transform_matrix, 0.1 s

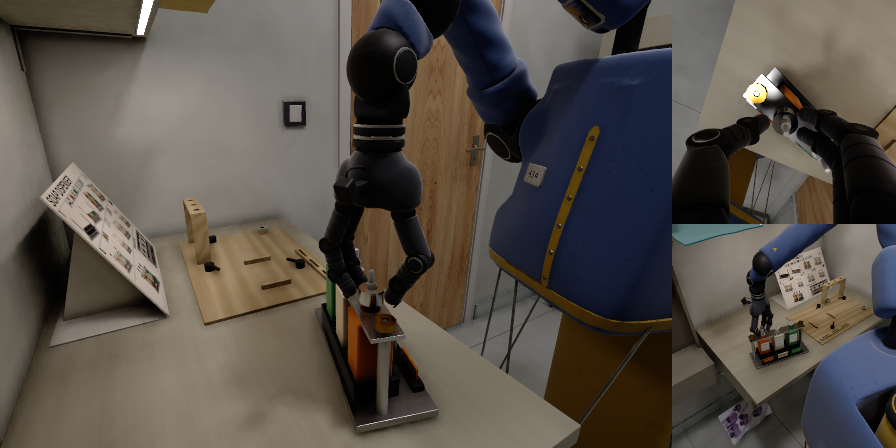R 576 202 176, 0 0 -100, 69 -72 0, 36, tips 0 -30 176, 15 29 178, -15 29 178. Base. Camera 701 615 401, -17 -93 -31, -98 18 0
matrix: 0.721 0.692 0.003 0.576 0.693 -0.721 -0.004 0.202 0.000 0.005 -1.000 0.176; gripper: 0.036; thumb: 0.000 -0.030 0.176; index: 0.015 0.029 0.178; middle: -0.015 0.029 0.178
base: 0.000 0.000 0.000

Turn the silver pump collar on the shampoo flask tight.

matrix: 0.353 0.936 0.003 0.575 0.936 -0.353 -0.001 0.202 0.000 0.003 -1.000 0.175; middle: -0.015 0.028 0.178
